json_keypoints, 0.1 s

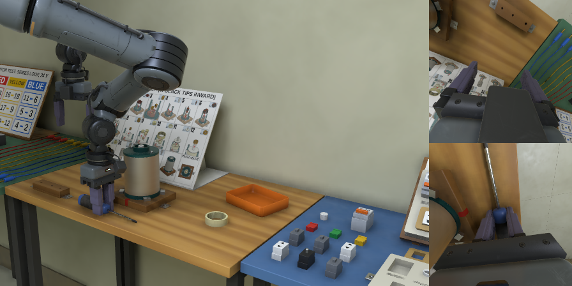R 311 -63 14, 1 0 -100, -93 -36 -1, 27. L 339 202 181, 0 0 -100, -61 79 0, 94. Base. Camera -109 -1184 514, 54 80 -27, 83 -56 1
{"right": {"points": [309.6, -63.1, 134.2, 332.6, -54.3, 14.4, 288.6, -71.3, 14.0]}, "left": {"points": [339.2, 201.8, 300.6, 304.1, 246.9, 180.7, 373.7, 156.6, 180.6]}, "base": [0.0, 0.0, 0.000]}

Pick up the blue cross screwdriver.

{"right": {"points": [310.7, -65.4, 160.2, 320.2, -59.3, 40.3, 301.2, -66.7, 40.1]}, "left": {"points": [338.5, 176.9, 308.6, 315.0, 206.8, 188.6, 361.4, 146.6, 188.6]}, "base": [0.0, 0.1, 0.000]}
